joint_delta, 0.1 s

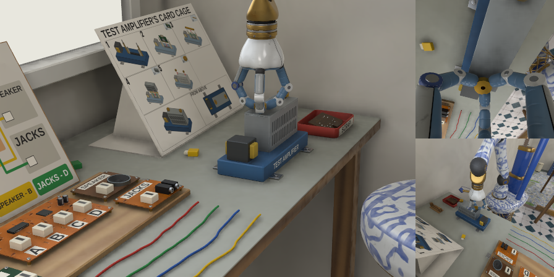R joints 26 18 53 107 -17 63 -155, 449 127 113, 1 0 -100, -99 -15 0, 19, tips 0 -19 131, 14 7 131, -15 9 131. Torso joints 407. Camera -462 1105 503, 70 -64 -32, -68 -73 -2

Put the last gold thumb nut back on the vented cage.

R449486438497525497768486t500507496i492495495m507493495
